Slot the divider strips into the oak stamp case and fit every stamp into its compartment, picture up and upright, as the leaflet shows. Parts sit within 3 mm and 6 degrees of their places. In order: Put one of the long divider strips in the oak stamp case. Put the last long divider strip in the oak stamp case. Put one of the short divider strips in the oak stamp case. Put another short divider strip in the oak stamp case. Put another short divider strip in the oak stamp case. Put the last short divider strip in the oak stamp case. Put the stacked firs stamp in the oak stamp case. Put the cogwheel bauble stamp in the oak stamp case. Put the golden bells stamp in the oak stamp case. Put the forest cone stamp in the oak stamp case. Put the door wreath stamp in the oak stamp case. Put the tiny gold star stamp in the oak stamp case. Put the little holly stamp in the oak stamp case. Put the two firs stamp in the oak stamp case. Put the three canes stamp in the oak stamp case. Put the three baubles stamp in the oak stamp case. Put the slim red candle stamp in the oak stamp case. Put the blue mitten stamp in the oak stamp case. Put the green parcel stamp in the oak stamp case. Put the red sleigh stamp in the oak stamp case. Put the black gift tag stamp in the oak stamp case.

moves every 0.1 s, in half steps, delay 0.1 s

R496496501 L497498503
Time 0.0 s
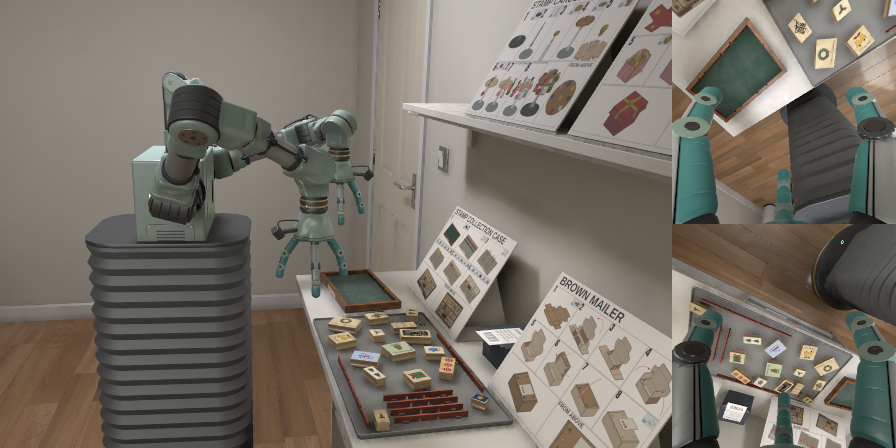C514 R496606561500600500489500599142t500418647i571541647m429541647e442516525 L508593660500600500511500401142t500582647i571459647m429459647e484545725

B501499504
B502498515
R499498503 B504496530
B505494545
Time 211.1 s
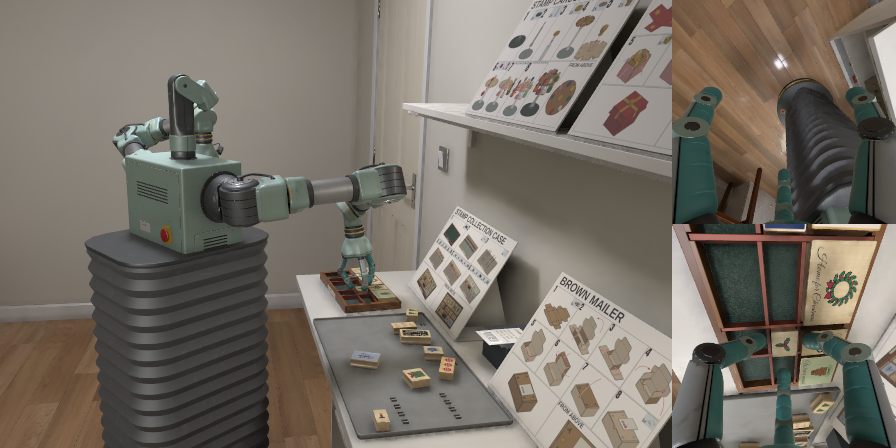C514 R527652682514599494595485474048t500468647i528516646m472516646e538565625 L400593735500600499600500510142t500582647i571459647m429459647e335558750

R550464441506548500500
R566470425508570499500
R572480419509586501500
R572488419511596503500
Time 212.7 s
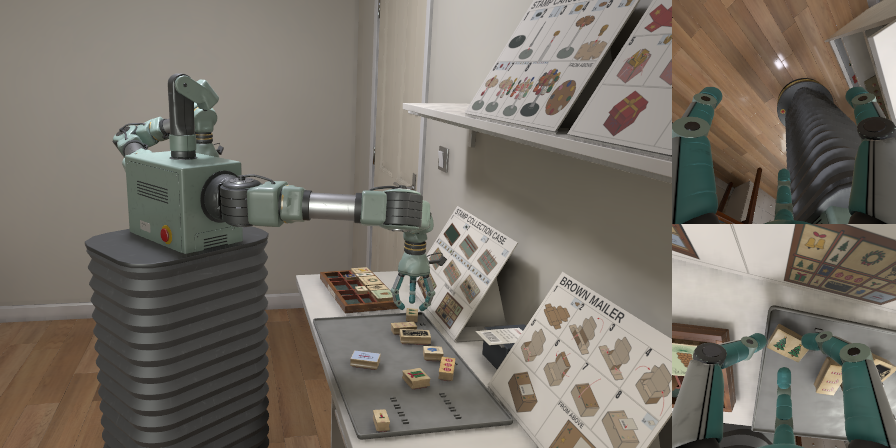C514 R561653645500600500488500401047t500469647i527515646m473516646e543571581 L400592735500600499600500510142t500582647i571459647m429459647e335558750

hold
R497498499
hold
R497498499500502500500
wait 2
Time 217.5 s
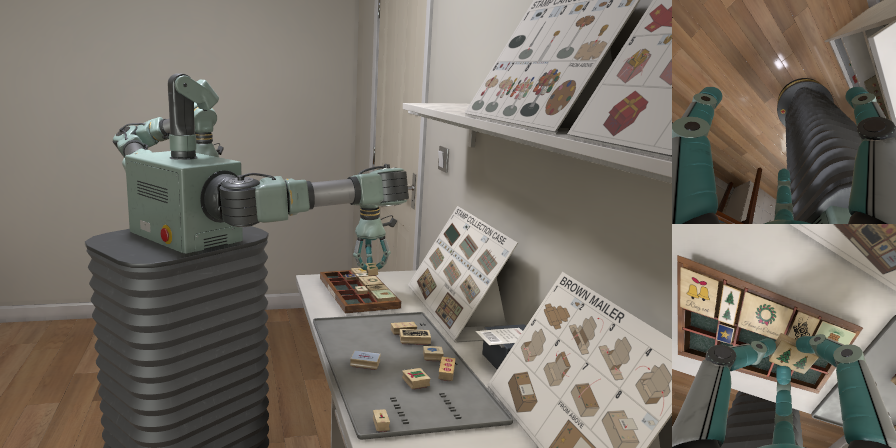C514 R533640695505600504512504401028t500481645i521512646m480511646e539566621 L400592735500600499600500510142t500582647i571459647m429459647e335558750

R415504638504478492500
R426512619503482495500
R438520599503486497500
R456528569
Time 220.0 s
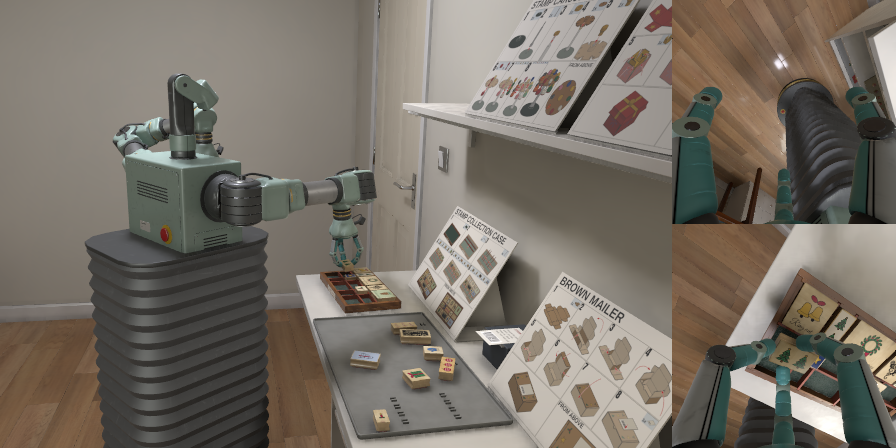C514 R515649725509599506527504404030t500480645i523511646m479511646e521573653 L400592735500600499600500510142t500582647i571459647m429459647e336558750

R497510505490504501500
R497510503
R499510498496502499500
R499510496i493499498
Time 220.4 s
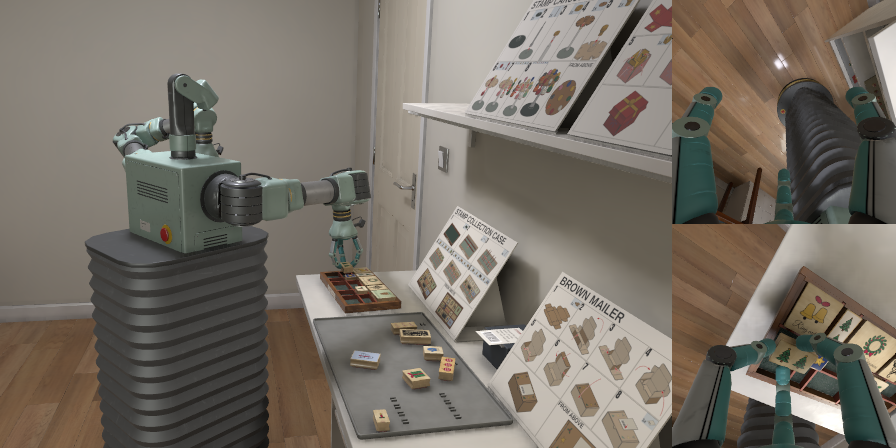C514 R515651726508600501525499403030t500481645i523511646m479511646e517574657 L400593735500600499600500510142t500582647i571459647m429459647e336558750

R501510496
R499510496m507499498
R499510496
R499508496i493498498
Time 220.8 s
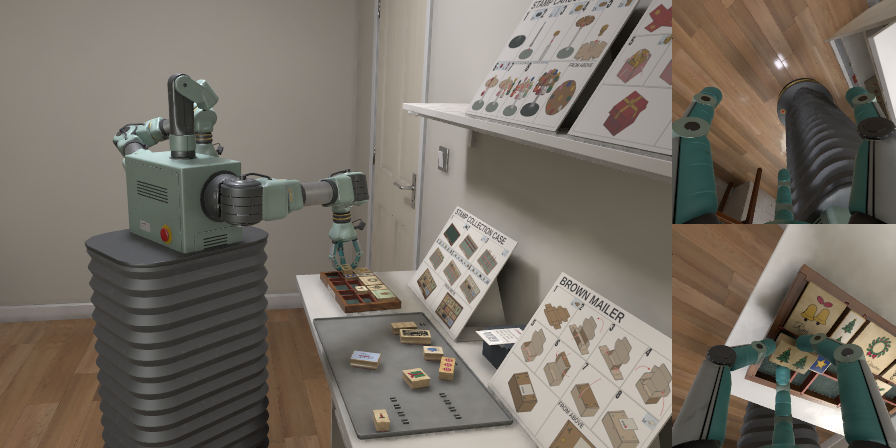C514 R515653726508600500525498403030t500481645i522512646m478511646e516576658 L400592735500600499600500510142t500582647i571459647m429459647e336558750

R497504492t500502499
hold
hold
hold
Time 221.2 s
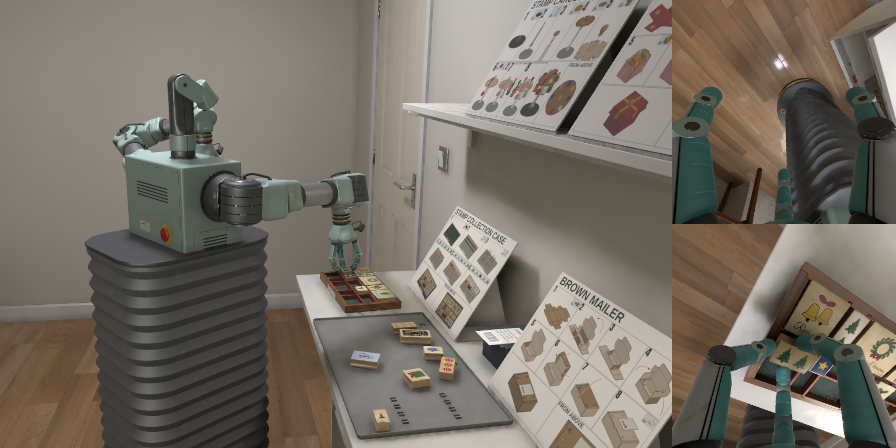C514 R515654726508600500524498403030t500481645i522512646m479511646e516576658 L400593735500600499600500510142t500582647i571459647m429459647e336558750

hold
Ri495499499m505499499
R501498496t500501500i499500500m501500500
Rt500499500i501501500m499500500
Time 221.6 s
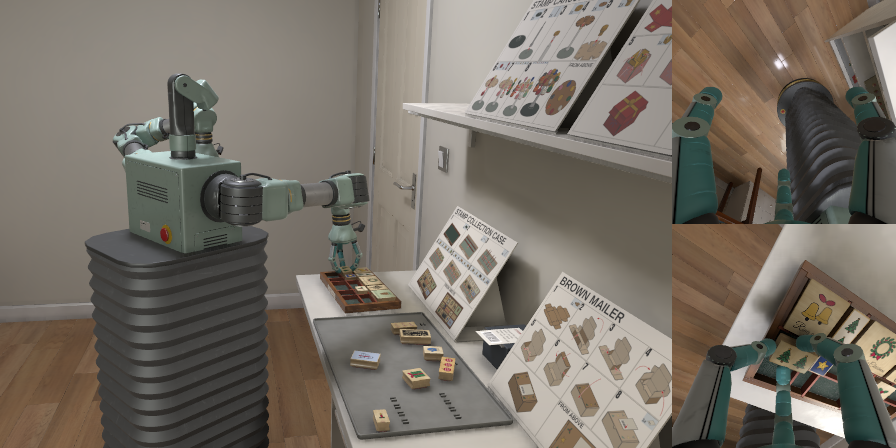C514 R515654726508600500525498403030t500481645i522512646m478512647e517576658 L400593735500600499600500510142t500582647i571459647m429459647e336558750

R501496496t500497500i502501500m498501500
R501494496t500496500i504502500m497502500
R499490498t500492500i506503500m496503499
Rt500492501i507505501m496503500
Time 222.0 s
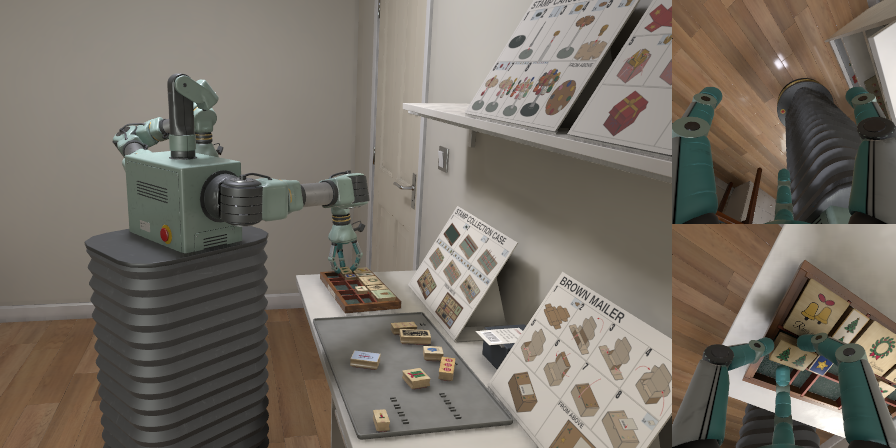C514 R515654726508600500525498403036t500477645i524513646m475513647e517576658 L400593735500600499600500510142t500582647i571459647m429459647e336558750

Rt500493501i503503501m498502500
R499496496i500501500
Ri498500500m500501500
hold
hold
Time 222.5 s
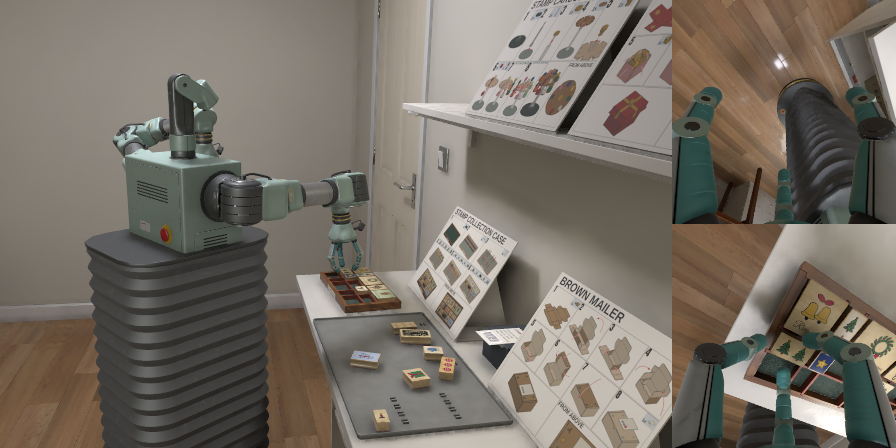C514 R515654726508600500525498403047t500469646i528516646m473515646e517576658 L400593735500600499600500510142t500582647i571459647m429459647e336558750

R503484491t500493500i505503500m494504500
R506472479
R517460450
R528458419501500502500m498501500
R543466382
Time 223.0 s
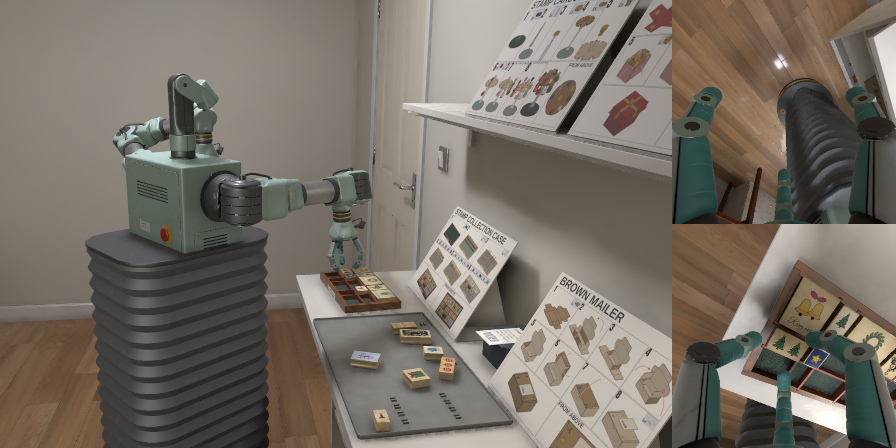C514 R516651723508600500525498403059t500463646i532519647m468519647e519573655 L400593735500600499600500510142t500582647i571459647m429459647e336558750

R553478356499502504500
R558490339
R559494333499504504500
R559496333499504504500
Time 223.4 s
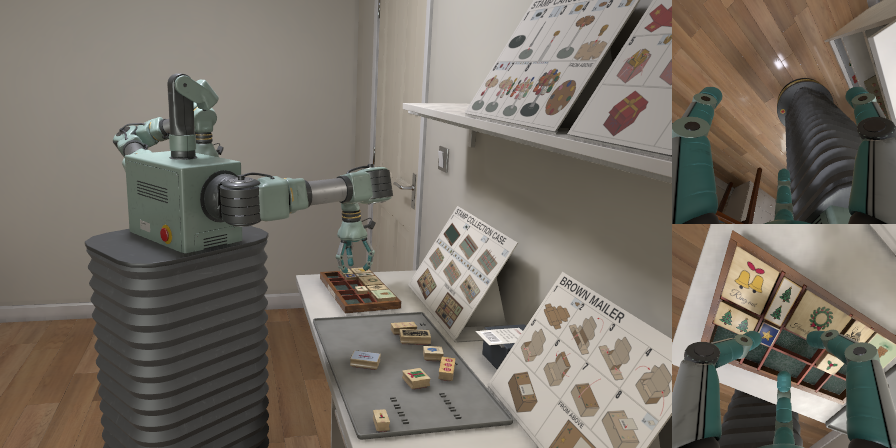C514 R523647704507600500524498403060t500462646i532519647m467519647e533568637 L400592735500600499600500509142t500582647i571459647m429459647e336558750

R558498331499504504500
R560498331499502504500
R560498333499502504500
R560498333499502504500
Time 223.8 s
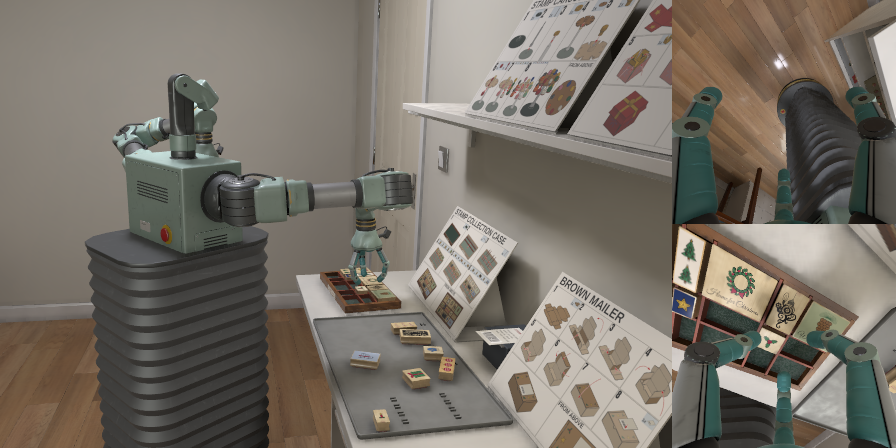C514 R533646677505600500522499403060t500462646i532519647m467519647e542567611 L400593735500600499600500510142t500582647i571459647m429459647e335558750

R560498333500504506500
R560498333
R559498335499504504500
R555504343
